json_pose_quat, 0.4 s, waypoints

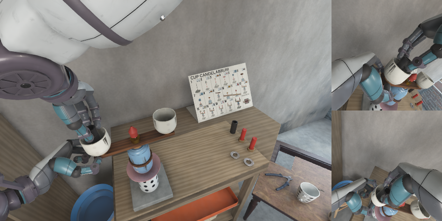R 748 161 394, 1 2 -100, 91 -42 0, 24, tips 22 33 154, 34 78 155, 9 77 154. L 749 165 290, -25 -90 -37, -96 27 0, 19, tips 24 -30 134, 25 -84 135, 9 -55 78. Camera 374 142 652, 69 -41 -59, -57 -82 -10
{"right": {"position": [0.748, 0.161, 0.394], "rotation": [0.005, -0.843, -0.538, -0.008], "gripper": 0.024, "thumb": [0.022, 0.033, 0.154], "index": [0.034, 0.078, 0.155], "middle": [0.009, 0.077, 0.154]}, "left": {"position": [0.749, 0.165, 0.290], "rotation": [0.446, 0.500, -0.659, 0.341], "gripper": 0.019, "thumb": [0.024, -0.030, 0.134], "index": [0.025, -0.084, 0.135], "middle": [0.009, -0.055, 0.078]}}

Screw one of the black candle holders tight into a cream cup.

{"right": {"position": [0.747, 0.163, 0.396], "rotation": [0.004, -0.663, -0.748, -0.006], "gripper": 0.036, "thumb": [0.022, 0.027, 0.154], "index": [0.034, 0.086, 0.155], "middle": [0.009, 0.087, 0.155]}, "left": {"position": [0.749, 0.165, 0.291], "rotation": [0.445, 0.499, -0.660, 0.342], "gripper": 0.005, "thumb": [0.025, -0.040, 0.130], "index": [0.027, -0.074, 0.131]}}
